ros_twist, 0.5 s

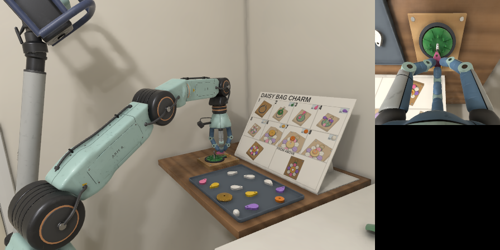R 607 242 57, 0 -1 -100, 55 84 -1, 11, tips 0 -12 146, 12 7 147, -12 7 146. Base. Camera 27 -596 390, 45 87 -22, 88 -47 -7

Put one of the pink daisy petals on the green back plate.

twist: {linear: {x: 0.000, y: 0.000, z: -0.028}, angular: {x: 0.00, y: 0.00, z: -0.07}}
gripper: {position: 0.000}
thumb: {thumb_x: 0.000, thumb_y: 0.000, thumb_z: 0.000}
index: {index_x: 0.000, index_y: 0.000, index_z: 0.000}
middle: {middle_x: 0.000, middle_y: 0.000, middle_z: 0.000}
cmd_vel: {linear: {x: 0.000, y: 0.000}, angular: {z: 0.000}}
